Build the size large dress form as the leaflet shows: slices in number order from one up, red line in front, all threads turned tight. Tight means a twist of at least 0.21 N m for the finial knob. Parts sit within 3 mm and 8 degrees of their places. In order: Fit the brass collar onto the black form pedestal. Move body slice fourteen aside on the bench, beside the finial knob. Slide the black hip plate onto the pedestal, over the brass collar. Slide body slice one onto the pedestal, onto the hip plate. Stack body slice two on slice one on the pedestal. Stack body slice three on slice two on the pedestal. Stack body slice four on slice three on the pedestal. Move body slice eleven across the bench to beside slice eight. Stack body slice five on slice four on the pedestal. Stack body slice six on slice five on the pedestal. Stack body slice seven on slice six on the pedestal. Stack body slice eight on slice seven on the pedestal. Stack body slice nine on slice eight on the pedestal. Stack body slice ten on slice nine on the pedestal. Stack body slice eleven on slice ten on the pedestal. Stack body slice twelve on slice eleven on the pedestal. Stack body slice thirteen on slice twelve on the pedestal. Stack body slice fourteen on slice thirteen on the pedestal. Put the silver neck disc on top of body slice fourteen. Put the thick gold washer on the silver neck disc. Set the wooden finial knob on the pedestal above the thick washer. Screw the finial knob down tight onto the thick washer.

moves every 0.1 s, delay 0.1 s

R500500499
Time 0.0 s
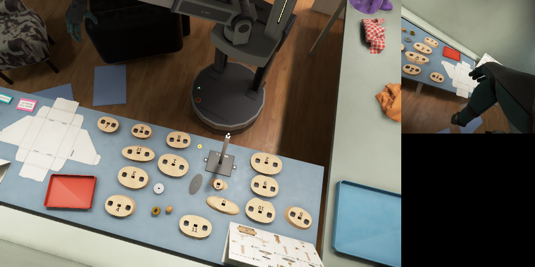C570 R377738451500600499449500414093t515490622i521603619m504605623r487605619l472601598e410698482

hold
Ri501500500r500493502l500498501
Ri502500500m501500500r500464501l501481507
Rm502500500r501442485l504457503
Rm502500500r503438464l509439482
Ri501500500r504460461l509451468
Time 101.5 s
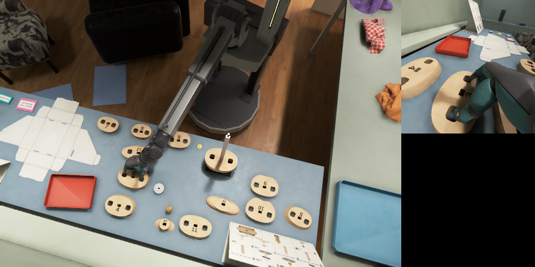C570 R413854316488587452403500524049t516501622i515594621m507536587r492532578l482532571e458806359

R498510495t499505500i500495501
R498508495t499508500i500492502
R499505497t499511499i500490501
Rt499501500i500499500
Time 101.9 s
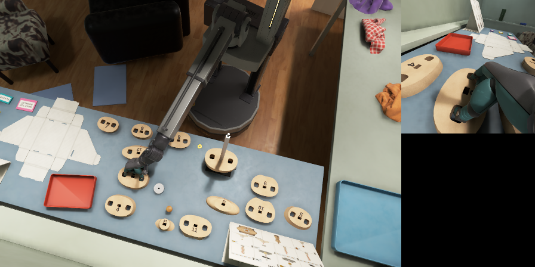C570 R412857314488587452403500525045t516503622i515590622m507536587r492532578l482532571e457809356

R499505498499499500500t500511500i501489501m500499498r500499498l501500498
Rt500524498i501477500m500498496r500499496l501499496
Rt501533495i502468498m500498496l502499496
Rt501533495m500498496r500499496l502499496
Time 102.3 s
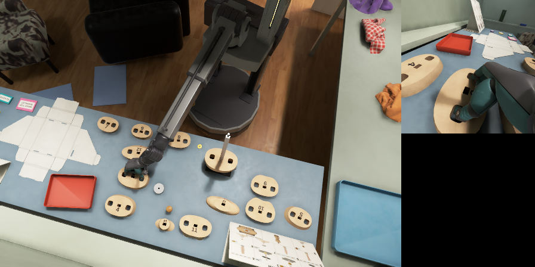C570 R412857314488587452403500524042t516504622i516586623m507535585r491531577l482532569e457809356

Rt502537493i503466496m500498496r500499496l502500496
Rm500498496r500499496l501499496
Rt502536493m500499496r500499496l501499496
R500504499t501536493m500499496r500499496l501499496
R500498499m500499496r500499496
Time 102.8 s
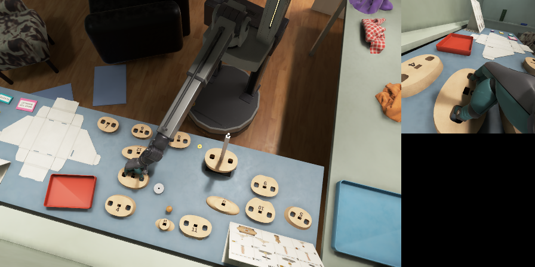C570 R412857314488587451403500524039t516505622i516584623m507533579r492530572l484530562e457809357

R500491498m500499496r500499496
R500477499i502467496m500499496r500499496l500501499
R503466501
R513459503t503536493m500500497r500500496l500501499
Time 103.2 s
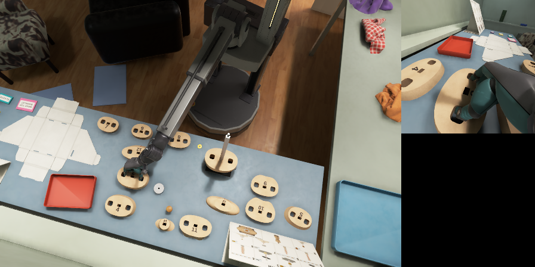C570 R413851314488587451403500524038t515505623i515584623m507531574r492529568l484530558e458805357

R523455505
R529455505
R532457505m500501498r500500497
R534458505
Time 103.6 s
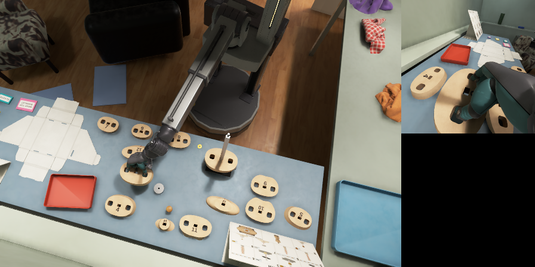C570 R423832316488586451403500524038t515505623i515584623m507531571r492529566l484531557e466789359

R534458505
R533459504
R533458504
R533458503
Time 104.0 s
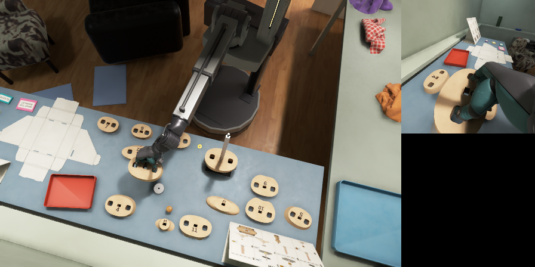C570 R438814318488586451403500524039t515505623i515584623m507532570r492529565l483531557e479774362

R532458503
R532456502
R531455502
R530456501
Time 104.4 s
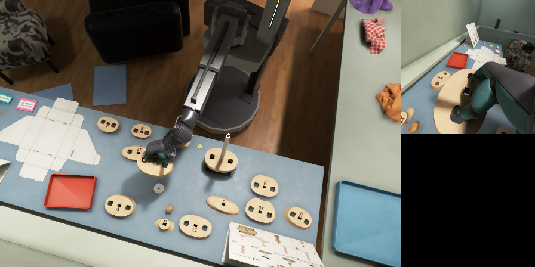C570 R452796320488586451403500524039t515505623i515584623m507532570r492529565l483531557e491758365

R530456500
R530455500
R529455501
R529455501
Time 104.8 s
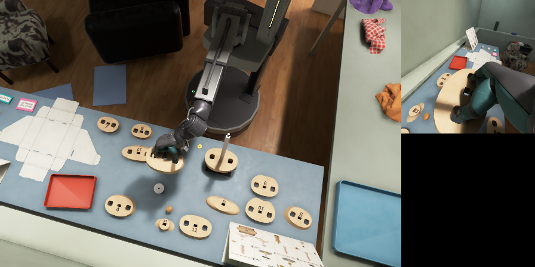C570 R465777320488586451403500524039t515505623i515584623m507532570r492529565l483531557e503742365

R530455501
R531455502500499500500
R531456503
R533458504
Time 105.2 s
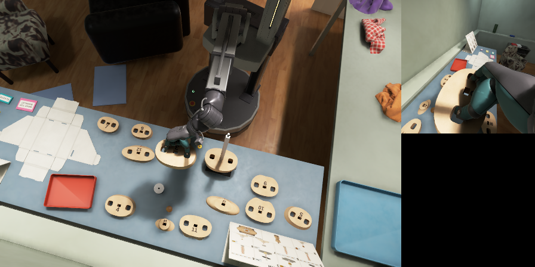C570 R479758321488586451403500523039t515505623i515584623m507532570r492529565l483531557e514725366

R535460505
R536463507
R538465508
R541469510
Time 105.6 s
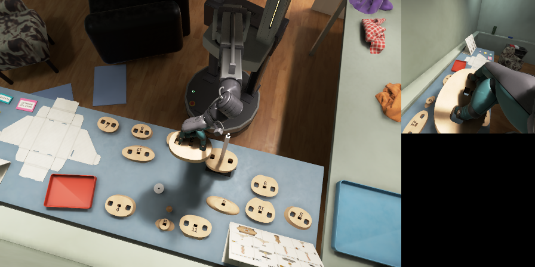C570 R495741324488586451403500523039t515505623i515584623m507532570r492529565l483531557e527711368

R544473512
R546478514
R547485515
R543496515
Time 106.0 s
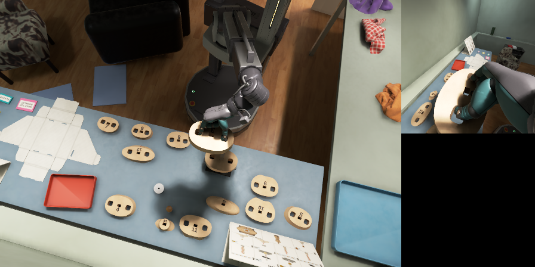C570 R514730330488586451403499523039t515505623i515584623m507532570r492529565l483531557e543701373

R538505513
R525512509
R512514504
R503510501
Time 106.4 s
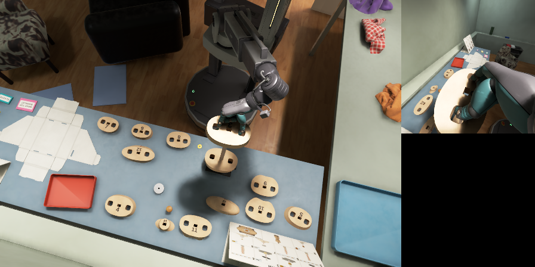C570 R528733335488586451403499523039t515505623i515584623m507532570r492529565l483531557e557702378

R500505500
hold
hold
hold
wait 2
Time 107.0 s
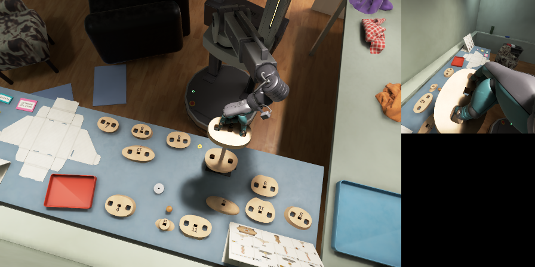C570 R529735335488587451403500523039t515505623i515584623m507532570r492529565l483531557e558705379

R498499499
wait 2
R498500500
hold
R498500500
R497503500500500499500
R497508500501500499500
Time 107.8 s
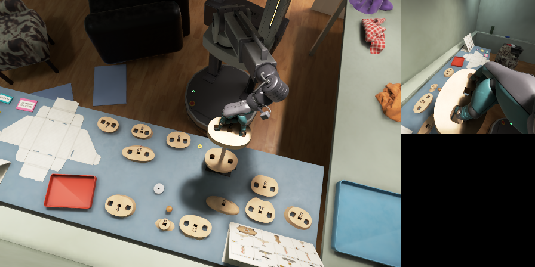C570 R529735335488587451403500523039t515505623i515584623m507532570r492529565l483531557e558705379

R498515500501500499500
R498519500
R498517500
R498513500
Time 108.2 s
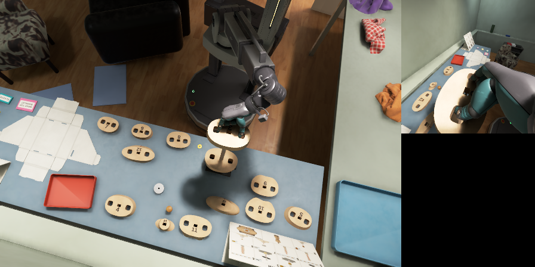C570 R528741335489587452403501523039t515505623i515584623m507532570r492529565l483531557e557709379

R499509500
R499507500
hold
hold
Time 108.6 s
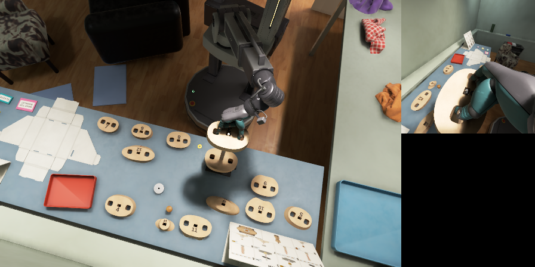C570 R529745335489587452403501523039t515505623i515584623m507532570r492529565l483531557e557713379

hold
R498508500
R498519500
R498533500
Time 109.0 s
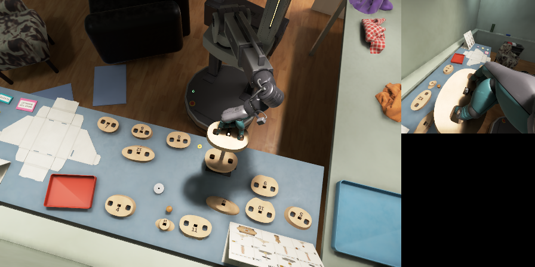C570 R528747335489587452403501523039t515505623i515584623m507532570r492529565l483531557e557715379

R498543500
R498550500
R499553500
R499554500
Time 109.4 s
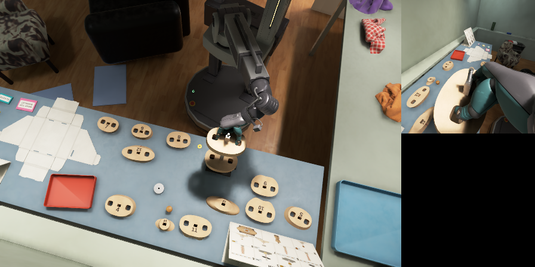C570 R528765335489587452403501523039t515505623i515584623m507532570r492529565l483531557e557730380

R499555500
R498555500
R498554500
R499555500
